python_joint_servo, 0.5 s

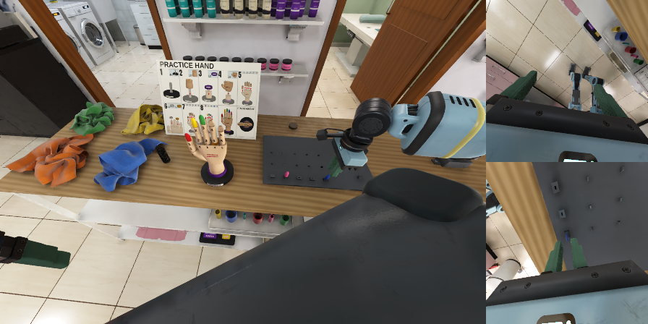R joints 109 91 -95 125 83 -80 -26, 349 -437 873, 0 0 -100, 88 -48 0, 18. L joints 125 66 -77 139 -72 101 -105, 327 264 1032, 0 0 -100, 0 -100 0, 110. Torso joints 412. Base. Head -24 51. Camera 180 -31 1312, 57 -26 -78, -41 -91 0
right.servo_j([1.900, 1.592, -1.657, 2.190, 1.449, -1.394, -0.457])
right.gripper.move(0.018)
left.servo_j([2.177, 1.158, -1.352, 2.422, -1.258, 1.757, -1.840])
left.gripper.move(0.110)
torso.move(0.412)
base.move(0.000, 0.000, 0.000)
head.move(-0.421, 0.891)

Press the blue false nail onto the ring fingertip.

right.servo_j([1.840, 1.568, -1.692, 2.166, 1.394, -1.316, -0.445])
